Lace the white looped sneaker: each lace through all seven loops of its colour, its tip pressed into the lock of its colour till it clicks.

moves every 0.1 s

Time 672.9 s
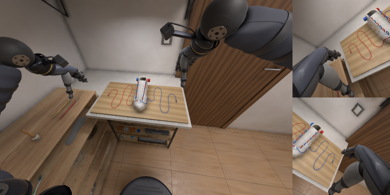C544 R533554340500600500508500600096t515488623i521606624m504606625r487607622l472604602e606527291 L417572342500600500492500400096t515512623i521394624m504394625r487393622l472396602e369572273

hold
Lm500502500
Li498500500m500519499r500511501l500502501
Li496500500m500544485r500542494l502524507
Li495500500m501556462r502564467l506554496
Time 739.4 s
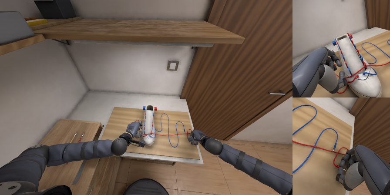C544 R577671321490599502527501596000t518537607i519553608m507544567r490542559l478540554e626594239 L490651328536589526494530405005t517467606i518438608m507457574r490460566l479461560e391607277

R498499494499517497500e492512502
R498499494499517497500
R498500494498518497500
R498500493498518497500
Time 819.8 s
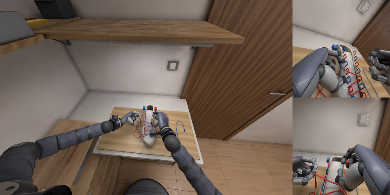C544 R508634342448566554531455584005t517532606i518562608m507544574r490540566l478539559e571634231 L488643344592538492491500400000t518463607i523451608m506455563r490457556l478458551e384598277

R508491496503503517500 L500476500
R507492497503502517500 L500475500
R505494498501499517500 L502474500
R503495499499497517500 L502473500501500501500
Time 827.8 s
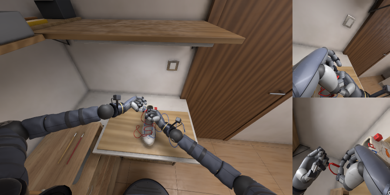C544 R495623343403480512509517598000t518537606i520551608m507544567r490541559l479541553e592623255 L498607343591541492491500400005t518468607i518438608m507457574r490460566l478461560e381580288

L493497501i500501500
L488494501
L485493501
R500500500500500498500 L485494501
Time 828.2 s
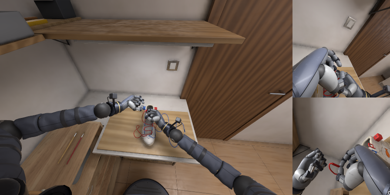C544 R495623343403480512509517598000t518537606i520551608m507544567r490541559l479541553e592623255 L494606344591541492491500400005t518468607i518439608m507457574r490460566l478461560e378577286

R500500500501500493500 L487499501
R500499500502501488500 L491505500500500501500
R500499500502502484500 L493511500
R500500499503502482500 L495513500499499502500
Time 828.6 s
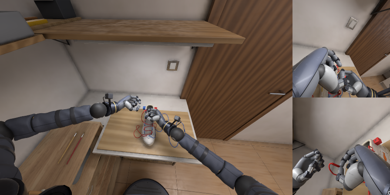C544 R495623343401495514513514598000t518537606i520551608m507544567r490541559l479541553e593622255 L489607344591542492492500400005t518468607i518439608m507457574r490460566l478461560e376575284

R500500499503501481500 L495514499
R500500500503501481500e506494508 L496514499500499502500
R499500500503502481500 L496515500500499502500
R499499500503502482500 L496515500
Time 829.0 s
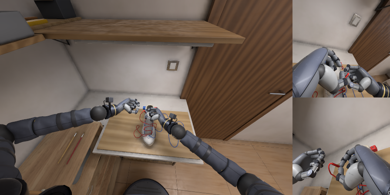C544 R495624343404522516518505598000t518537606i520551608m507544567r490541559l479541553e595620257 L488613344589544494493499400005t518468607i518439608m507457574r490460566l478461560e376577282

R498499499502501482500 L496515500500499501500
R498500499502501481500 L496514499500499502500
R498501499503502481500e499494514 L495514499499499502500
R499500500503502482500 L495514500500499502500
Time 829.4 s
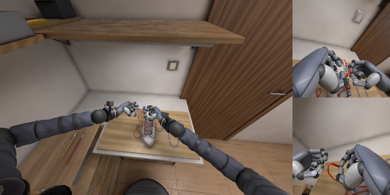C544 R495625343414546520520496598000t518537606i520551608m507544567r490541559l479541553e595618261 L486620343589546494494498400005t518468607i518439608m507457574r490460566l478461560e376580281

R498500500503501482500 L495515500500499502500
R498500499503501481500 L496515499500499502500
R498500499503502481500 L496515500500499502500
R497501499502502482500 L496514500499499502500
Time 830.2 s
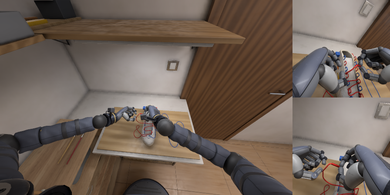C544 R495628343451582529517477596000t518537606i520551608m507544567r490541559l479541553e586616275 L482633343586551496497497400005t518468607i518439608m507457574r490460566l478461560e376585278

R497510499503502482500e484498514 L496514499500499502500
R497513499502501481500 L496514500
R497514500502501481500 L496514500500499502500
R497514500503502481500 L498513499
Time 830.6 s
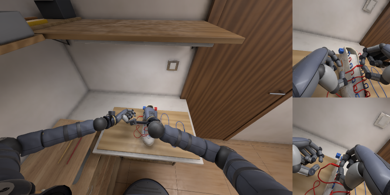C544 R494633343475591533512469594000t518537606i520551608m507544567r490541559l479541553e579615280 L480639343585553497498497400005t518468607i518439608m507457574r490460566l478461560e377588276

R496514499503502482500 L501510499
R496514499503502482500 L505507500
R497514500503501481500 L507505499
R497514500502501482500e481497510 L508505499
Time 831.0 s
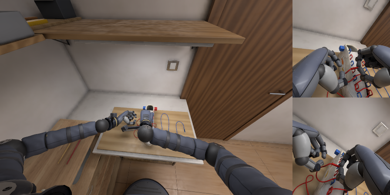C544 R494639343502593538504462593000t518537606i520551608m507544567r490541559l479541553e571615283 L482642343585553497499497400005t518468607i518439608m507457574r490460566l478461560e379592276

R498512499502501486500e484497508 L508506499
R498508499502501490500 L508505499
R499504500501501495500 L506504500
L504502500
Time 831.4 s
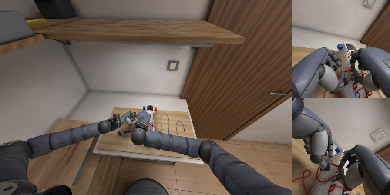C544 R494643343517590540500460592000t518537606i520551608m507544567r490541559l479541553e566614285 L485644343585553497499497400005t518468607i518439608m507457574r490460566l478461560e381595276

hold
L501500499
hold
hold
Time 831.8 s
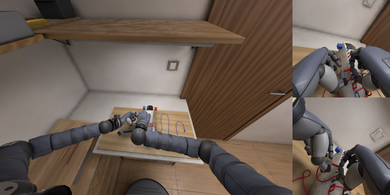C544 R494643343517590540500460592000t518537606i520551608m507544567r490541559l479541553e565614285 L485645343585553497499497400005t518468607i518439608m507457574r490460566l478461560e381595276

L502500499499499501500
L504501499499497501500
L506501498499495501500
L507501497498495502500
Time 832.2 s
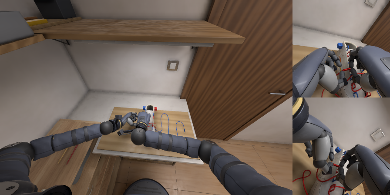C544 R494643343517590539500460592000t518537606i520551608m507544567r490541559l479541553e565614285 L486645342584554500503496400005t518468607i518439608m507457574r490460566l478461560e382597275

L507500497498496502500
L505500499499496501500
hold
hold
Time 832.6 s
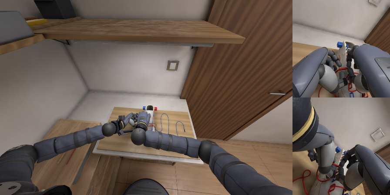C544 R494643343517590539500460592000t518537606i520551608m507544567r490541559l479541553e565614285 L488645342583556503508494401005t518468607i518439608m507457574r490460566l478461560e384600275

hold
hold
Lt500495500i501505500
hold
Li501505500
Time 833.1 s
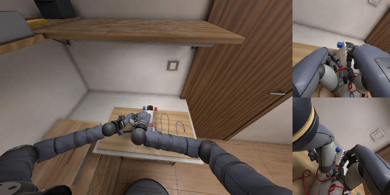C544 R494643343517590539500460592000t518537606i520551608m507544567r490541559l479541553e565614285 L488645342583556503508494400000t518464607i519443608m507457574r490460566l478461560e384600275

Li500505500
Li500505500
Lt500503499i500501499
Lt500500498i500502498m500500498r500500498l500500499
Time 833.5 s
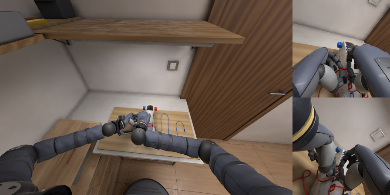C544 R494643343517590539500460592000t518537606i520551608m507544567r490541559l479541553e565614285 L488645342583556503508494400000t518465607i519445608m507456574r490460566l478461560e384600275

Lt500499498m500500497r500500497l501500497
Lt500497499i500503499
Lm500500497r500500497
Lm500500497r500500497l501500498
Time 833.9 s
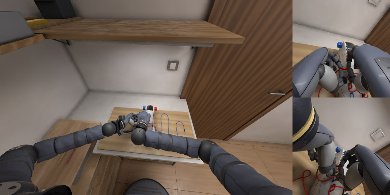C544 R494643343517590539500460592000t518537606i520551608m507544567r490541559l479541553e565614285 L488645342583556503508494400000t518464606i519447608m507456571r490460563l479461557e384600275

Lt500497499m500500497l500499498
Li500503499m500500497r500499498
Rt500502499i500498499 Lm500500497r500499498l500499499
Rt499500500i500499500 Ll500499499
Rt500498500i500502500
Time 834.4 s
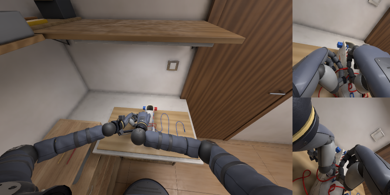C544 R494643343517590539500460592000t517536606i519552608m507544567r490541559l479541553e565614285 L488645342583556503508494400000t518464606i519447608m507456566r490459560l479460554e384600275

Rt500497500i500503500
Rt501496500i500504500
Rt500494501i499509500m500500502r500500502l500500501
Rm500500505r500500503
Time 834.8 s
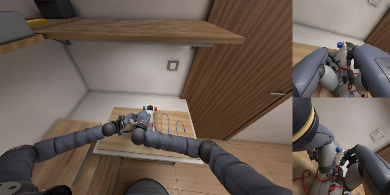C544 R494643343517590539500460592005t518531607i519558608m507544567r490541560l478541554e565614285 L488645342583556503508494400000t518464606i519447608m507456566r490459559l479459554e384600275

Rt500499500m500500506r500500504l500500502
Rt500502500
Rt500503499m499500503l500500502
R501499500r500500502
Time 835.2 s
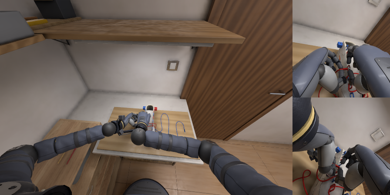C544 R494643343517590539500460592005t518532607i518562608m506544573r490541563l478540556e565614285 L488645342583556503508494400000t518464606i519447608m507456566r490459559l479459554e384600275

R502499499l500500502
R504497499m500500501
R507495499r500499501l500500502 L501501500
R509495500500499501500r500499501 L501504501501502499500
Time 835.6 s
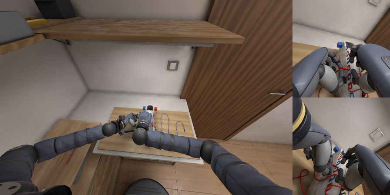C544 R496641343517590540500460592005t518533606i518562608m506544574r490541565l478540558e567614285 L489646342583556503508494400000t518464606i519447608m507456566r490459559l479459554e384600275

R509496501500498505500l500499501 L501508502501503499500
R508498502500497509500r500500501l501499501 L500511502501504498500
R507501503500495513500l501499501 L500512502501505497500
R506503504501494516500 L500511503501504498500
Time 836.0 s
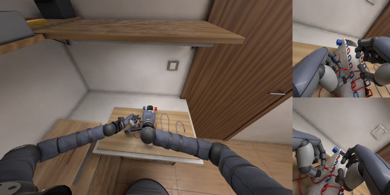C544 R498641344501592540500460592005t518533606i518562608m506544574r490540566l479539559e575614283 L489650343585553499501496400000t518464606i519447608m507456566r490459559l479459554e385601275

R506503503501494517500e529498488 L502508505502503499500
R505504503501495516500e526497489 L503504505501502499500
R505506503501496513500 L503502505
R503508502500497508500 L502500505
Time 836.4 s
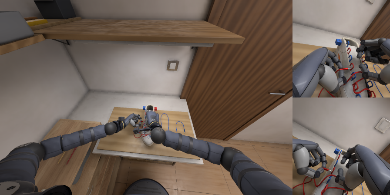C544 R499643345479589541503459591005t518533606i518562608m506544574r490540566l479539560e586614278 L490652345585552497499497400000t518464606i519447608m507456566r490459559l479459554e387602277

R501511500500498504500
R499510500
R499509500
R500505500
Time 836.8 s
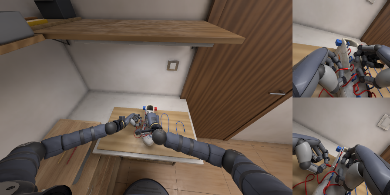C544 R499647345477588540502459591005t518533606i518562608m506544574r490540566l479539560e587615276 L490652345585552497499497400000t518464606i519447608m507456566r490459559l479459554e387601278

hold
hold
R500500500
hold
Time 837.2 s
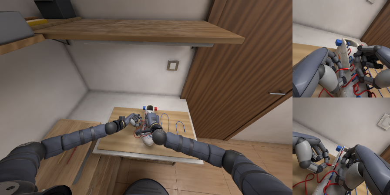C544 R499648345477588540502459591005t518533606i518562608m506544574r490540566l479539560e587615275 L490652345585552497499497400000t518464606i519447608m507456566r490459559l479459554e387602278

hold
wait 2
L501499500500499498500i501503498r500499499l500500499
R499500500 L503499500499498496500
L505498500499498496500
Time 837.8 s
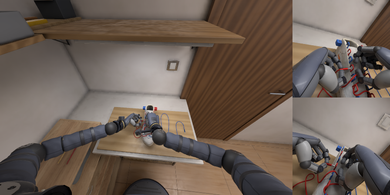C544 R499648345477588540502459591005t518533606i518562608m506544574r490540566l479539560e587615275 L490652345587550498500496400000t518464606i519447608m507456566r490458559l478459553e388603277

R499500500 L507497500500498497500
R499501500 L509497499
R499501500 L509497498
R499500500 L507497499
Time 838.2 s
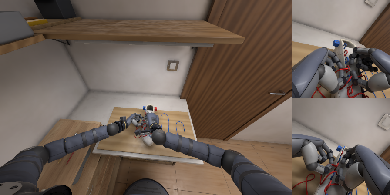C544 R499648346477589540502459591005t518533606i518562608m506544574r490540566l479539560e586615276 L494650345588547500502496400000t518464606i519447608m507456566r490458559l478459553e390606276

L505498500
R499500500 L503498500
hold
L500500500
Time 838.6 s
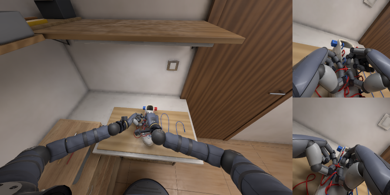C544 R499648346477589540502459591005t518533606i518562608m506544574r490540566l479539560e586615276 L495650345588547500502496400000t517464606i519447608m507456566r490458559l478459553e390606276

hold
Rt500503500i500495500
Rt500504500
Ri500495500
Ri501494499
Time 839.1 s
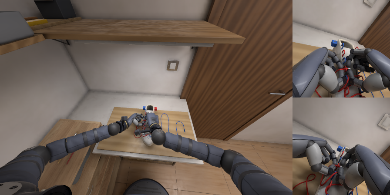C544 R499648346477589540502459591000t518536606i518558608m506544574r490540566l479539560e586615276 L495650345588547500502496400000t517464606i519447608m507456566r490458559l478459553e390606276

Rt500501500
Rt500501500i501495499
Rt500498500i500499500
Rt500501499i500497499m500500499r500500499l500500499
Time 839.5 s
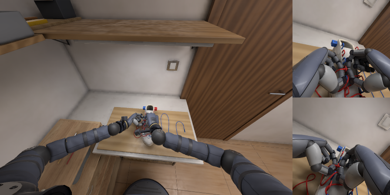C544 R499648346477588540502459591000t518537607i519553608m506544574r490540566l479539560e586615276 L495650345588547500502496400000t517464606i519447608m507456566r490458559l478459553e390606276

Rt500503498i500496498m500500497r500500497l500500497
hold
Rm500500497r500500497
Rm500500497r500500497l500500498
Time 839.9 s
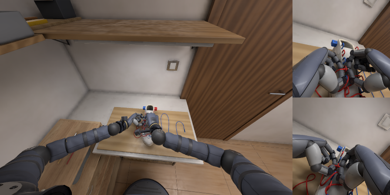C544 R499648346477588540502459591000t518537606i519552607m506544571r491540563l479539557e586615276 L495650345588547500502496400000t517464606i519447608m507456566r490458559l478459553e390606276

Rm500500497l500500498
Rm500500497r499500497l500501498 Li500502499
Rm500500497r499501498l500501498 Lt500499500i500501500
Lt500501500i500499500
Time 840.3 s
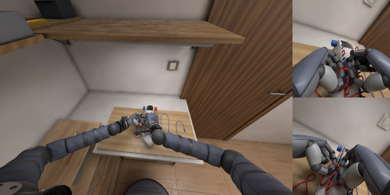C544 R499648346477588540502459591000t518537606i519552608m506544568r490540560l478540554e586615276 L495650345588547500502496400000t517464606i519447608m507456566r490458559l478459553e390606276

Lt500502500i500498500
Lt500504501i500496500
Lt501505501i500496500
hold
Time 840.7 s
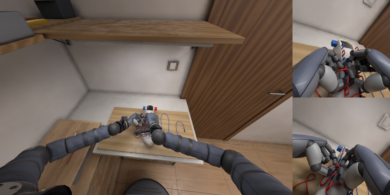C544 R499648346477589540502459591000t517537606i519552607m506544566r490541559l478540554e586615276 L495650345588547500502496400002t517467606i519443608m507456566r490458559l478459553e390606276

Lt501503500
hold
L500498499t500501499i500499500
R502499500 L499496500t500500499i500498500m500500501r500500501l500500501
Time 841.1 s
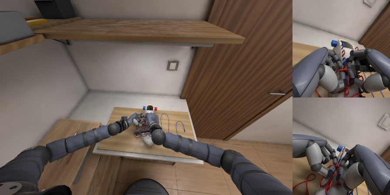C544 R499648345477589540502459591000t517537606i519552607m506544566r490541559l478540554e586615276 L495650345588547500502496400006t518470606i519442608m507456566r490458559l478459553e390606276

R505498500497501501500 L497493500
R508497499494502501500 L496490500t500497500i499498500m500500504r500502503l501501502e493489505
R510496499492503501500 L497486500502500503500m500500505r500502503l501501504e492487507
R512495499491503501500 L499483502504500507500t500498501i499499500m500500505r500502503e494487508
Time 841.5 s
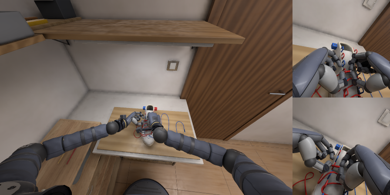C544 R501647345476591534505466594000t517537606i519552607m506544566r490541559l478540554e588614276 L494645345587549501502498400005t518468606i519439608m507456570r490460561l479460555e388602278

R513494499492502501500 L503481502507500512500m499500504r500501503l500501504
R513492500494502501500 L506479503509500515500l500500502
R511492501495501504500 L507481502510500516500r500500502l500500502
R508491503496500509500 L507484502510500516500m500500501
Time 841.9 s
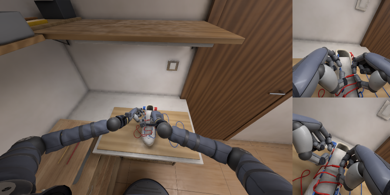C544 R506644345474593526509475597000t517537606i519552607m506544566r490541559l478540554e592611277 L495638347576565508501510401005t518467607i518439608m506457574r490461564l479461559e388598283

R504490504496500514500 L506489502509500515500r500499501
R502490504496500517500e515495494 L506494502509500515500r500499501
R502493505495500519500 L506497502509500515500
R502496505495499519500 L506498502509500514500e512499513
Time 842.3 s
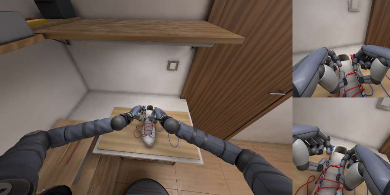C544 R507640346453586520513484598000t517537606i519552607m506544566r490541559l478540554e598609274 L497635348559578517498523403005t518467607i518439608m506457574r490460566l479461560e392597288

R502499505495499519500 L506498502509500514500e512498513
R502500504496500518500 L506499501509500515500
R502501504495500518500 L506499501509500515500
R501501503495500518500 L506499502509500514500
